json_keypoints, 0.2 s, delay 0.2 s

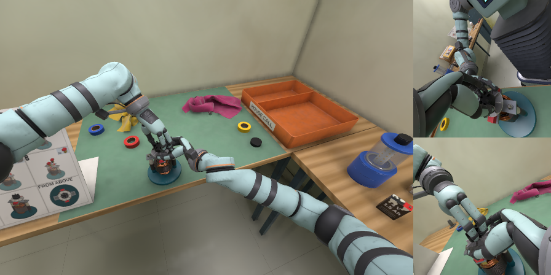R 546 86 116, 10 96 -25, 99 -11 0, 27, tips 13 11 104, 13 66 106, 5 37 60. L 546 92 132, 0 -1 -100, 55 84 -1, 25, tips 12 -20 105, 20 -58 105, 5 -58 105. Base. Camera 176 -9 508, 72 -8 -69, -10 -100 2
{"right": {"points": [533.5, -29.3, 146.0, 522.5, 88.7, 115.5, 569.6, 83.6, 115.6], "thumb": [12.5, 11.1, 104.4], "index": [13.2, 65.6, 105.7], "middle": [5.4, 36.5, 60.5]}, "left": {"points": [546.3, 93.3, 252.2, 558.7, 110.6, 132.0, 534.1, 73.0, 132.5], "thumb": [11.9, -20.3, 104.6], "index": [19.8, -57.7, 105.0], "middle": [4.7, -57.9, 104.5]}, "base": [0.0, 0.0, 0.000]}

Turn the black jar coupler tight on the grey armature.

{"right": {"points": [533.9, -28.2, 145.6, 524.0, 89.6, 115.0, 568.8, 84.8, 115.1], "thumb": [12.5, 13.0, 104.3], "index": [13.0, 65.7, 105.7], "middle": [5.3, 36.7, 60.3]}, "left": {"points": [545.8, 92.6, 252.7, 558.7, 111.6, 132.7, 533.1, 72.5, 132.8], "thumb": [11.9, -18.8, 104.6], "index": [20.0, -59.2, 105.0], "middle": [4.9, -58.9, 104.5]}, "base": [0.0, -0.2, 0.000]}
